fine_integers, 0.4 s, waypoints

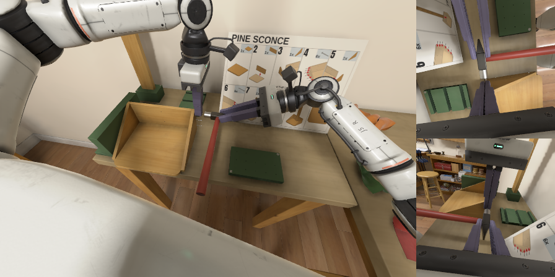R 485 95 93, -15 88 -45, 99 17 0, 21. L 471 180 99, 0 3 -100, -99 -16 0, 1. Base. Head 20 52. Camera 141 25 414, 58 21 -79, 34 -94 0
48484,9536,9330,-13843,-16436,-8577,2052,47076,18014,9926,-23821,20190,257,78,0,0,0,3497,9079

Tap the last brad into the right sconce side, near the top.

47880,11610,9527,-13696,-16202,-8670,0,47011,18270,9915,-23815,20150,339,0,3,-27,-10,3478,9075
